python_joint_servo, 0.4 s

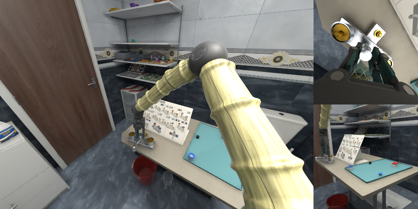R joints 125 -4 37 94 -42 -44 58, 716 124 95, 0 0 -100, 0 -100 0, 29. Torso joints 631. Base. Camera 140 0 704, 86 0 -51, 0 -100 0
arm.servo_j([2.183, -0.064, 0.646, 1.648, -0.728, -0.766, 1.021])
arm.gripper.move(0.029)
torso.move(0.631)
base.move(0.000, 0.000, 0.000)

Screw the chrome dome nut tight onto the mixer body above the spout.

arm.servo_j([2.181, -0.062, 0.649, 1.648, -0.733, -0.769, 1.007])
arm.gripper.move(0.041)
base.move(0.000, 0.000, -0.001)
